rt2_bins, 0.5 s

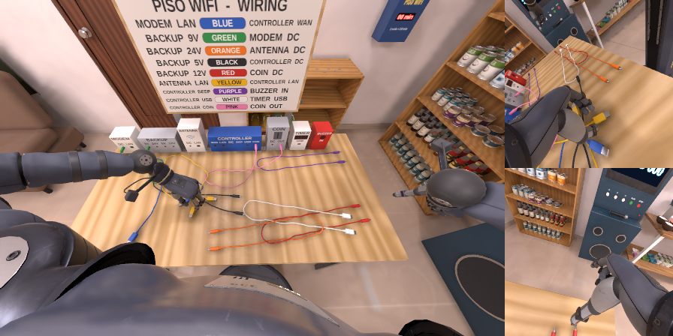R 451 -420 162, 34 3 -94, 10 -100 0, 72, tips 15 -12 123, 15 106 124, 6 43 74, -10 40 66, -21 39 60. L 316 292 41, -11 -1 -99, -6 100 0, 26, tips 15 -26 124, 23 -67 125, 6 -67 125, -10 -40 66, -22 -39 59. Base. Head 13 54. Camera 121 16 624, 57 13 -81, 22 -97 0

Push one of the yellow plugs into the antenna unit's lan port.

0 128 128 128 128 128 128 65 128 128 128 128 128 128 128 128 128 128 128 128 128 128 128 124 128 108 128 128 126 186 128 128 128 128 128 128 128 128 128 128 128 128 128 128 128 128 128 128 128 128
